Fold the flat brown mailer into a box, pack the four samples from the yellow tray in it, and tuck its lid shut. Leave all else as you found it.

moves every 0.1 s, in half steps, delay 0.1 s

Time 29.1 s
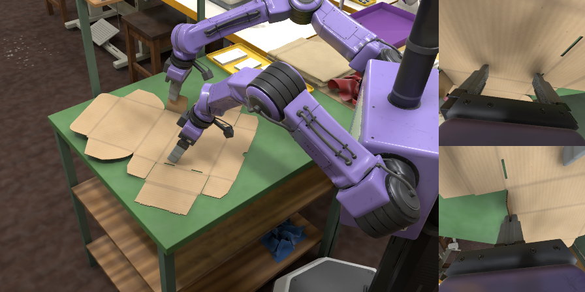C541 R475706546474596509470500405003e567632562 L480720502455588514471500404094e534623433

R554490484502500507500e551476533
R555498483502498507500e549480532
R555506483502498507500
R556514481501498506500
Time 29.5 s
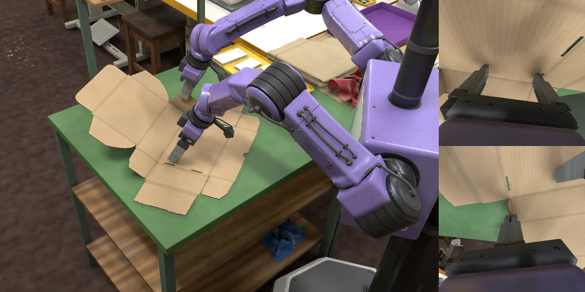C541 R483704544468594510469500405003e574629566 L480720502455588514470500404094e534623433

R552524483501498506500
R549530483502498504500
R541536484502498504500
R534540486503500502500e514506511
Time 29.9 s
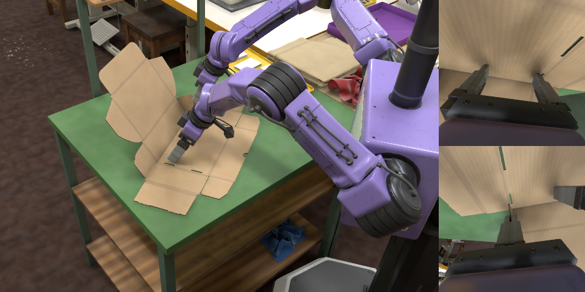C541 R492706541462592512469500405003e581626570 L480720502455588514470500404094e534623433

R529542490502500501500e508510512
R525542492500498500500
R514532496
R505522497500498497500 L498520499
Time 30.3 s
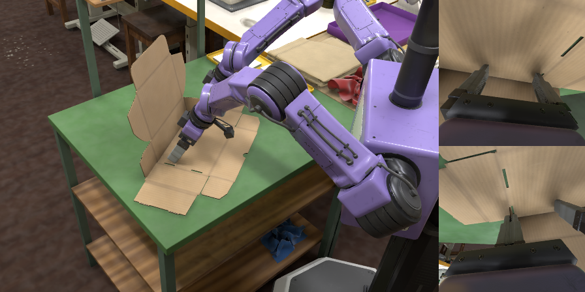C541 R497711539459590513469500405003e584627572 L480719502455588514470500404094e534623433

hold
hold
hold
R497512500498500496490 L501478498500500497460e497490485
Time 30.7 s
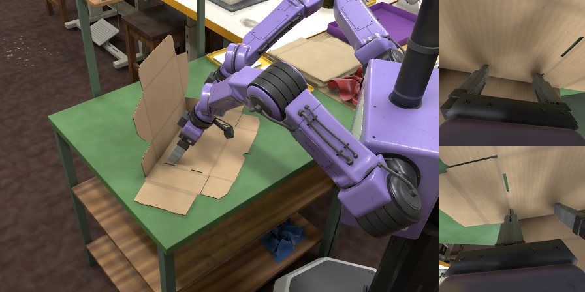C541 R498712539459590514470500405003e584627572 L480719502455588514470500404094e534623433

L510444498500500497460e504470470
R496516502498500499500 L542432490501500496460
R500522503500500500500 L583454479499500494460
R500526503500498503500 L609482472498500493460
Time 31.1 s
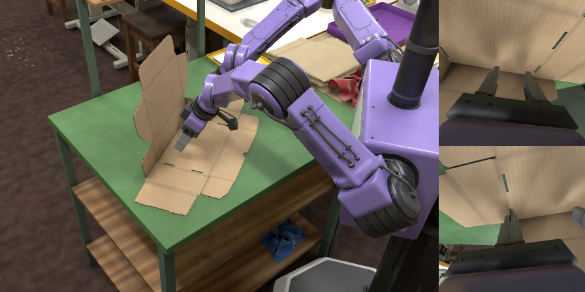C541 R497712539457589514470500405002e584627572 L487710500457589514470501405023e537615428

R500528503 L616494470497500495477e553442488
R499526504500500497500 L616500470498500493500
L616502470498500493500
R498522503 L615508469e549464490
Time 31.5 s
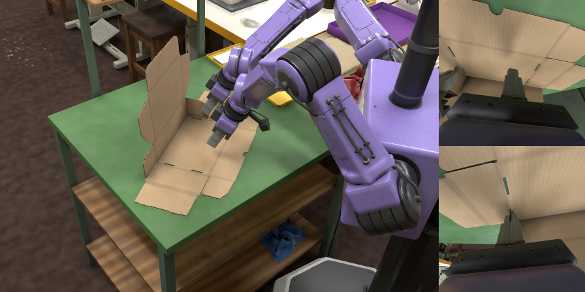C541 R498713539455588514470500405003e585627573 L506709495459590514470501405000e545607426

L617514473e536474493
L614526479497500500500e523488503
L605534484499500502500e516500515
L570530492e506506515
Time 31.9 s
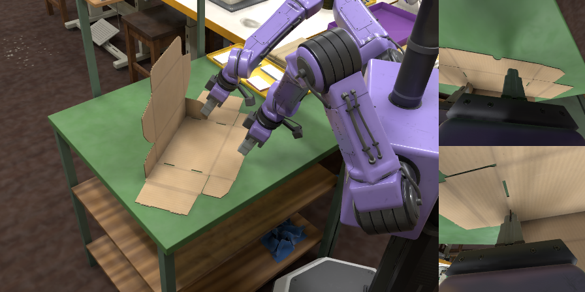C541 R498714539455588514470500405002e584627573 L527712490459590513470500405000e553601425

L531516497e499504507
L506506499500500500500e497502500
Le497502500
hold
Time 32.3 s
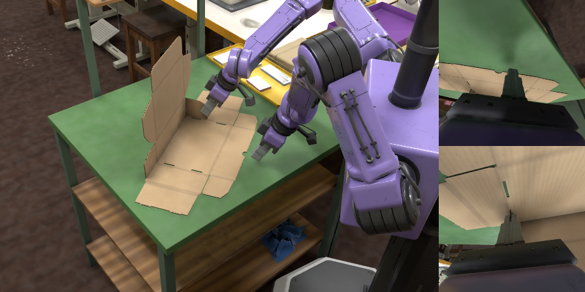C541 R498714539455588514470500405002e584628573 L534714489458590513470500405000e554602427

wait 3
L496502502
L493504502
hold
hold
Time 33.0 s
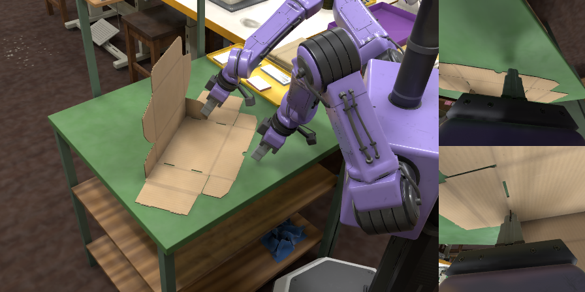C541 R498714539455588514470500405002e584628573 L534715489458590513470500405000e553602427

hold
R498520503498500499500
R500524503500500500500
R500524503
R502520501498502496500
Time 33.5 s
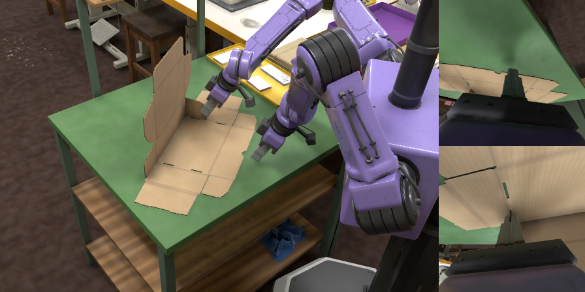C541 R497714539453587515471500404002e584628573 L534715489458590513470500405000e553602427

R500520503
hold
hold
Le487504494
Le464514487
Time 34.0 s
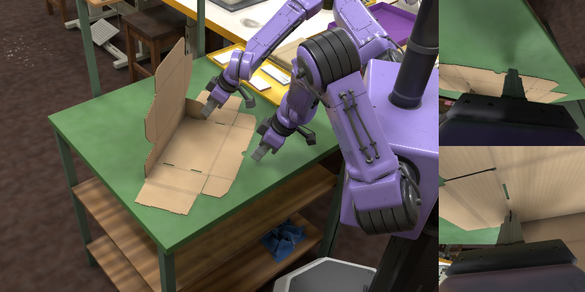C541 R497714539453587515470500405002e584628573 L534715489458590513470500405000e553602427

Le443526478
Le433534475
R502520504493502499500 L496504505e443536482
R504522508478502505500 L493512509500498503500e460530499
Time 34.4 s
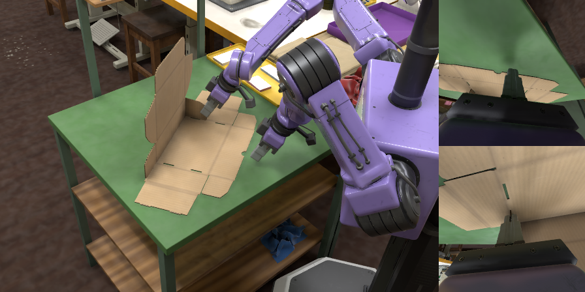C541 R497714539453587515470500405002e584628573 L534715489459590513470500405000e545606424

R502524510464500510500 L487520513502496507500e483524517
R503524512456500513500 L480524515503496512500
R502524510454502512500 L472522516506498518500
R502522510456502511500 L462514516507500523500
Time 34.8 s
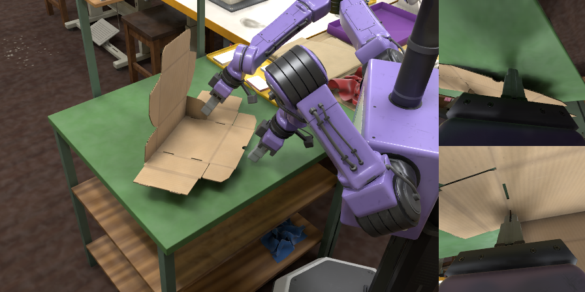C541 R498714540447584496472478407002e592634579 L532718491454587514472500404000e540610426

R502522507463502508500 L456506516507500523500e516506528
R502520504476502504500 L452502515507500523500e498514519
R500520500497502498500 L460500512506500518500e485518506
R499522494517502491500 L474496507504500508500e485510496
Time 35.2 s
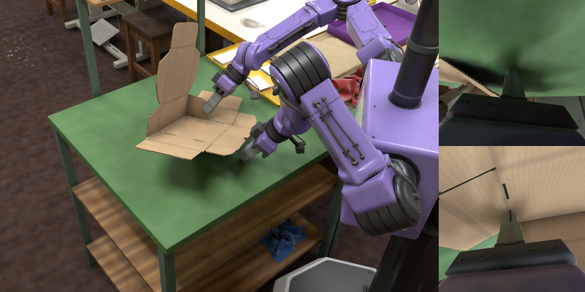C541 R498715541442579481473459413002e601641584 L523719494440578518472500404000e542612431

R499522492534500486500 L486490502500500497500e487502484
R498522490541500484500 L494486501497500488500e483498473
R499524492544500484500 L496482502495500481500
R499526492549500483500 L499476502493500474500
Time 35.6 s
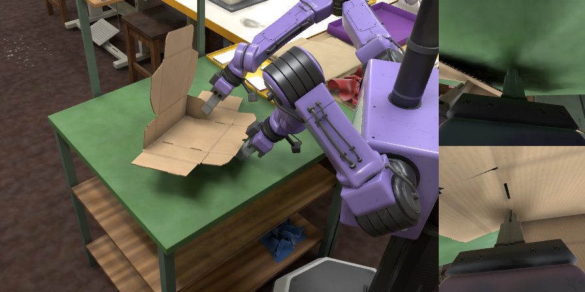C541 R497714541446584496470476407004e595636581 L522718494443580517472500404000e540613429

R502526488542498483500e429462451 L487472500492500468500e472500452
Re451482466 L466464504490500464500e461512443
L446458510490500461500e449528442
L432458517491500460500e445544451
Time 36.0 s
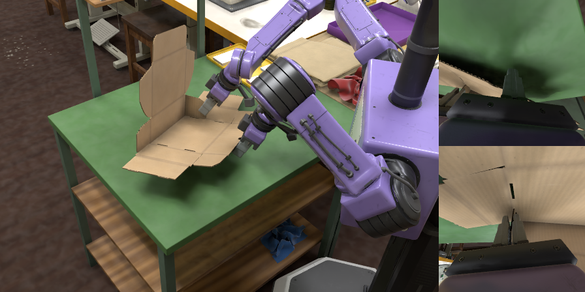C541 R497714540451586515469498405013e585629574 L519712492463592510472499404000e532615418

L430466521490500458500e450552470
L438480510487502459500e458558489
L445480507490502461500
R502504501501500498500 L443486511491500467500
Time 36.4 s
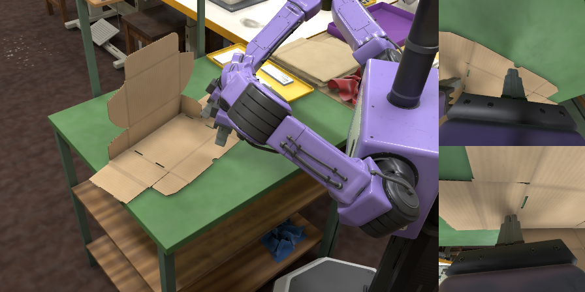C541 R497717539452587515470500405002e584629573 L508707495485599504472500404000e525622414

L442494515494500475500
L441508517495500483500
L446518516
L456528513
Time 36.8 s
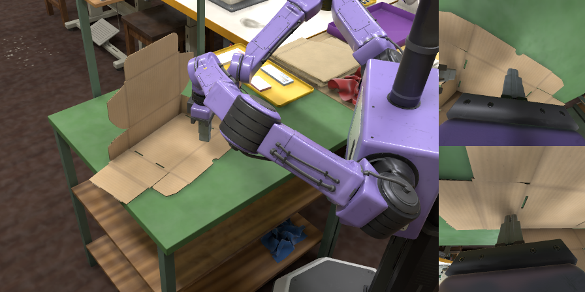C541 R497717539452587515470500405002e584628573 L498707497500600500472500404000e522631418

L470532509
L481532505e493528509
L489530504
L493530502
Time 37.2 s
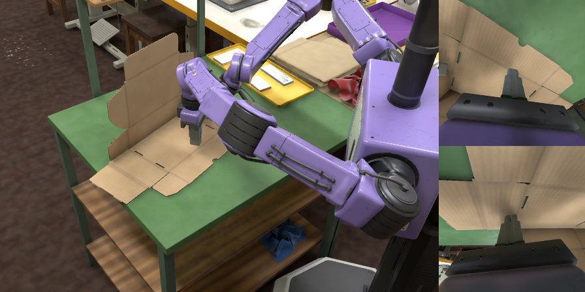C541 R497717539452587515470500405002e584628573 L492712499501600500472500404000e521637423

L496524502
L497514500
hold
hold
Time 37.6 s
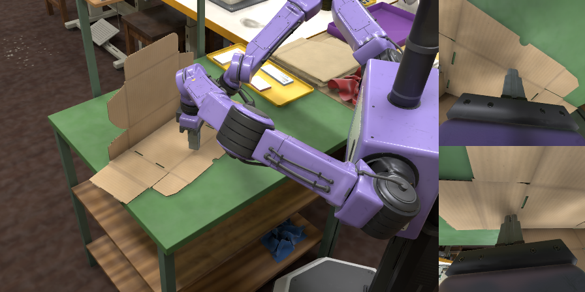C541 R497717539452587515470500405002e584628573 L492716499500600500472500404000e520640423

hold
hold
hold
L501500498
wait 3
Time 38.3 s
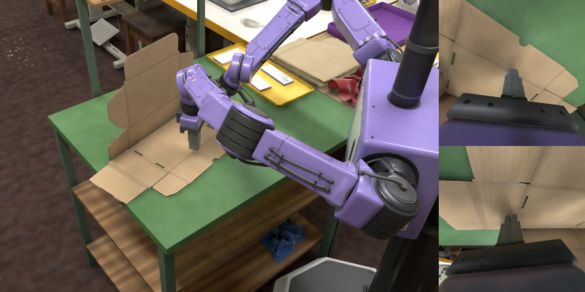C541 R497717539452587515470500405002e584628573 L492716499500600500472500404000e520639423

R500500500500500500500
hold
hold
L500498500
R500500500500500500540 L500498500500500500540
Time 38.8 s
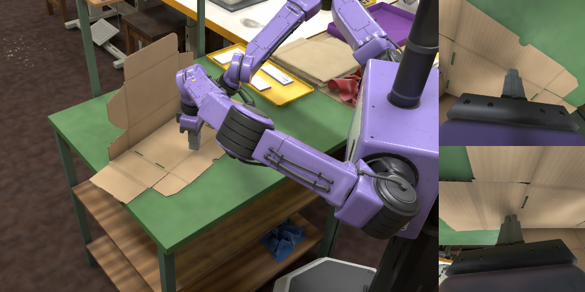C541 R497717539452587515470500405002e584628573 L492716499500600500472500404000e520639423

R500502500500500500540 L492500504502500510540
R500500500500500500540 L481504505507500521540
R493500505494506488534 L471506507511500532540
R485498509485512470500 L467506507511500537536
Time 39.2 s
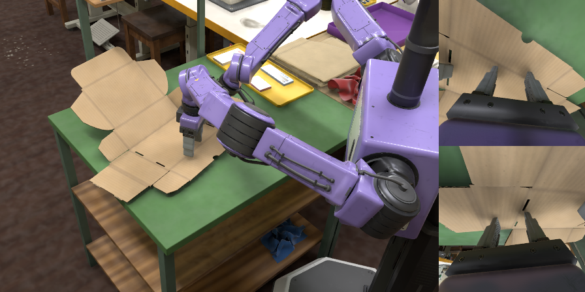C541 R497717539453587515470500405068e584628573 L490716500493600502472500404072e521638423

R476496511478518460500 L467506507511502537500
R473492512477520456500e455516477 L467506507511502537500e507476498
R473488512477520456500 L468504508511500537500e509480502
R474486510475520454500 L468504508511500537500
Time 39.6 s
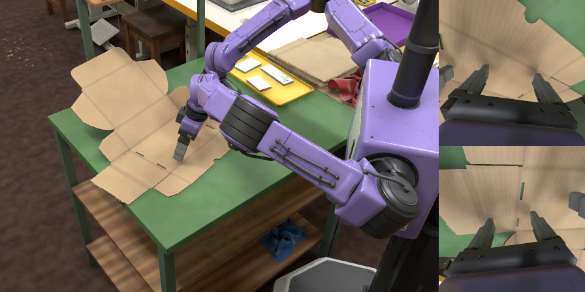C541 R493716542480598507457498410076e575630568 L483717501467594510471500404094e522632421

R474486510475520454500 L477506507509500527500
R473486509477520456500 L488514503
R471486507477520456500 L497520500
R471484507477520456500 L500524500
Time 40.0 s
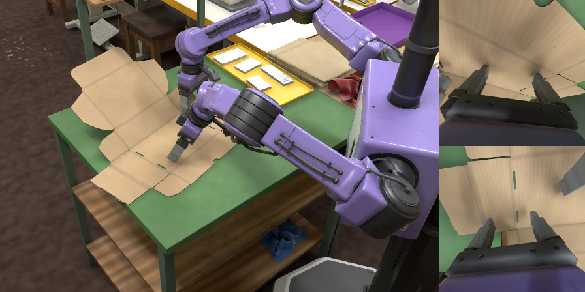C541 R488713544506600494447498415076e566634562 L480719502456589514471501404094e524631423

R479486507482514468500 L500518500
L500518500
R495500503497502495500
hold
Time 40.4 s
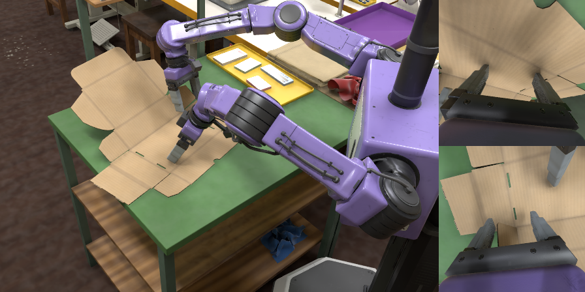C541 R485711544523596483441500420076e555643552 L480719502455588513471500404094e524631424

hold
R486504504502500501500
R478504508503498502500
R471506510505498504500
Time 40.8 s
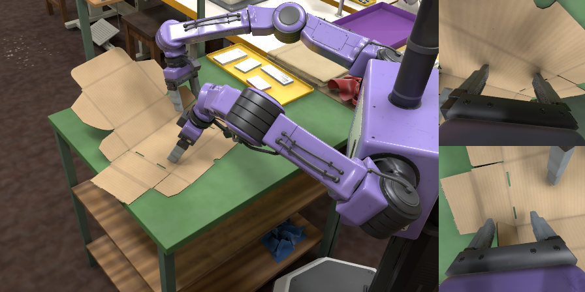C541 R484711545522596484441500419076e554645550 L480719502455588513471500404094e524631424

R473506512505498504500
R481504508
hold
hold
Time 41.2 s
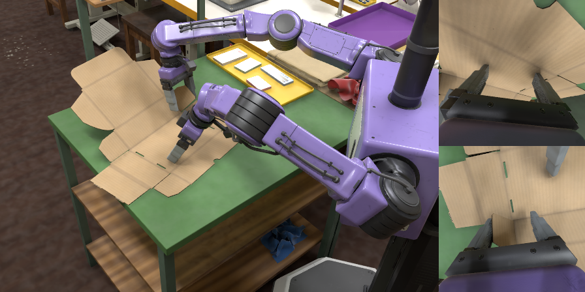C541 R481712546521597486442501419076e552648547 L480719502455588513471500404094e524631424

hold
R496502502500500500460
R496502502500500500460
R497502500500500500460
R497502500500500500460
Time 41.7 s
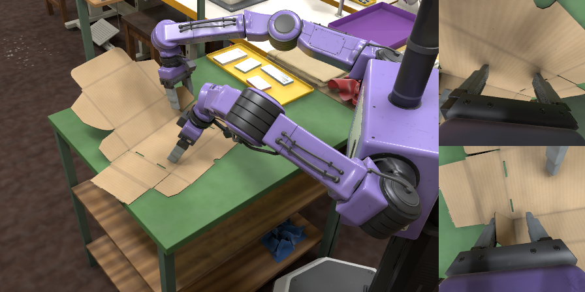C541 R480712547521597486442501419044e551648546 L480719502455588513471500404094e524631424

R499502502500500500465
hold
hold
hold
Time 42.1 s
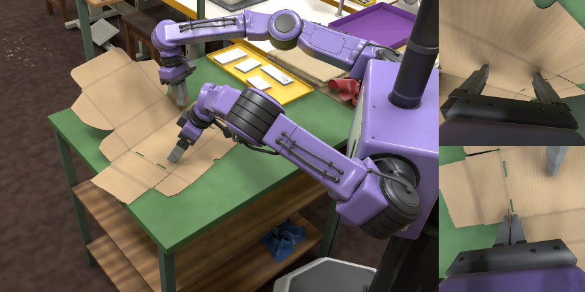C541 R480712546520597486442500419007e552647547 L480719502455588513471500404094e524631424

L500516500
L500502500
L500488500
R500502500500494500500 L500484500
R505502497500488500500 L500484500
R511502493500480500500
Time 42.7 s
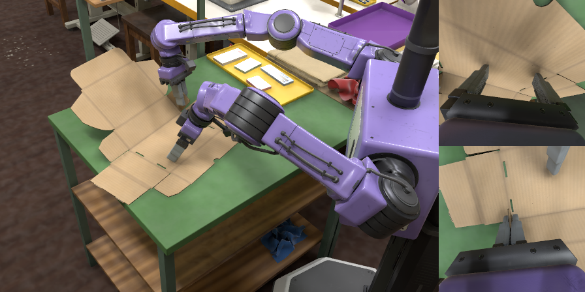C541 R480712547521597486442500418007e552647547 L480718502456589514471500404094e524630423

R513502490500474500500
R516502487500468500500
R517502485500468500500e509492515 L500504500
R517502485500470500500 L500510500
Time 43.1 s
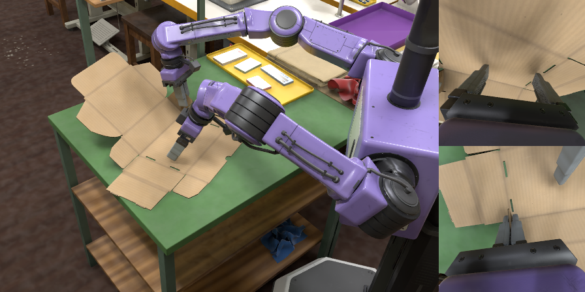C541 R483712545522597490458500409007e553644549 L480717502456589514471501404094e524630423

R513502487498476499500 L500516500
R507502491498484499500 L500520500e495514503
L500522500e493516502
L500520500
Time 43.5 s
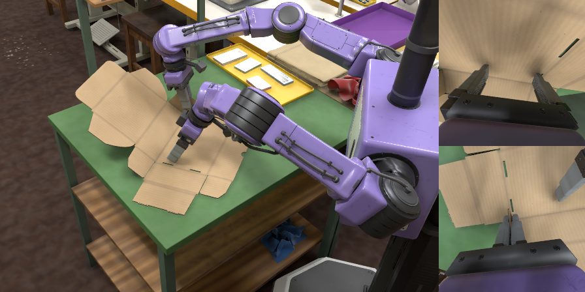C541 R485712543524597493470500404007e554644550 L480719502456589514471500404094e524631423

R501502498 L500526500
hold
hold
hold
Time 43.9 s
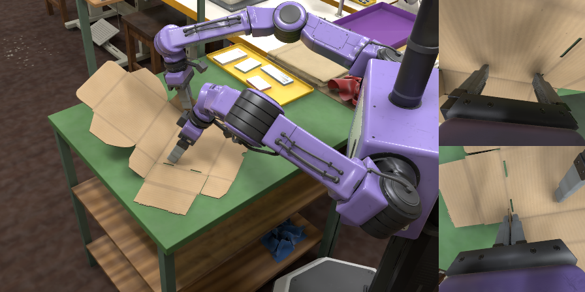C541 R485712543523597493471500404007e554643551 L480720502455588514471500404094e524631423

R511508496504500508504
R525514492508502519500
R536522490509502527500
R536528490509502527504 L500526500500500497500
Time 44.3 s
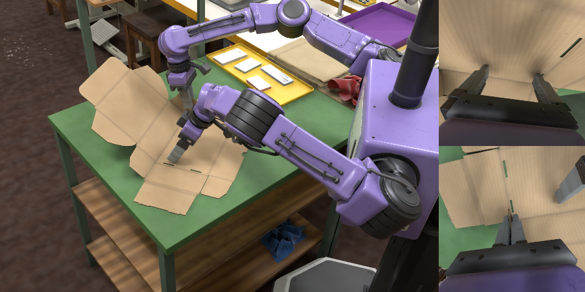C541 R487712542514599496470501405008e561637558 L480719502454588514471500404094e524632424

R529532493509500530500
R522532495511500532500
R514532498511500534500e547484535
R508530499511500534500e540490530
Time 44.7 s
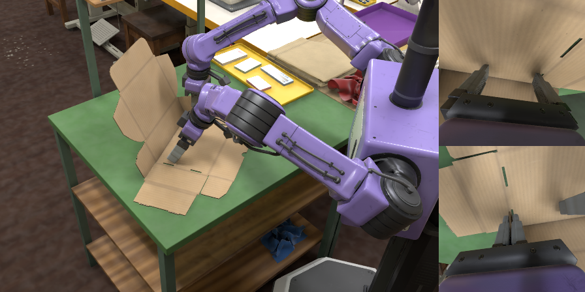C541 R492715540495600502469500405008e569632564 L480719502454588514471500404094e524631424

R504530501511500534500
R502528501509500533500
R500522500507500521500
hold
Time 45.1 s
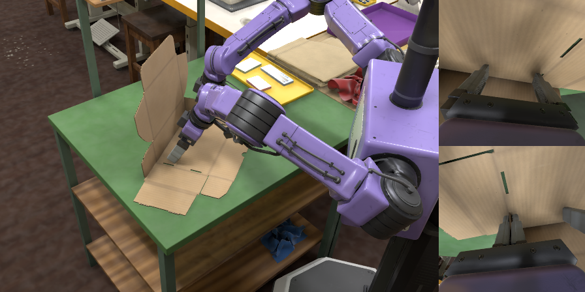C541 R494719540471595510470500405007e576630569 L480719502454588514471500404094e524632424

hold
R498510503500500497500
hold
hold
R496512502500500497490 L500484500500502497460
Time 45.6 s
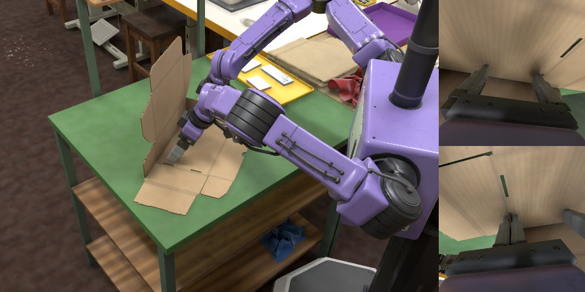C541 R494720540466594511470500405007e577629569 L480719502454588514471500404094e524631424

R495514503 L506446499499504494460
R495516503 L539434490499504494460e514450470
R498518503 L579450478499502494460e519444469
L608480471498500496460e524444476
